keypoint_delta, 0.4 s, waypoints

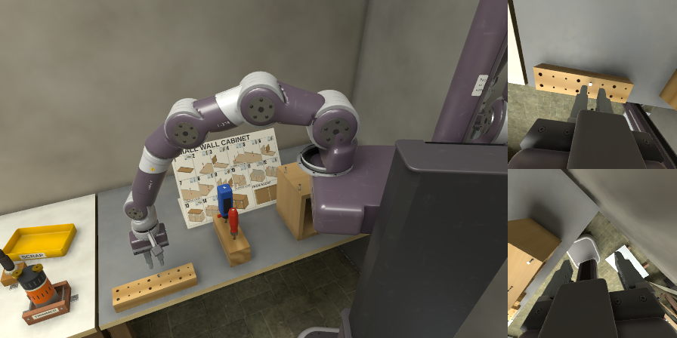R 651 536 896, 0 100 -1, 96 0 -29, 80. L -301 754 611, 0 100 0, 93 0 38, 20. Base. Camera 1659, -1 57 82, 100 2 0

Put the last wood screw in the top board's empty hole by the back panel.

R500500500500500500500500500 L498552498500500500500500499 B500500500
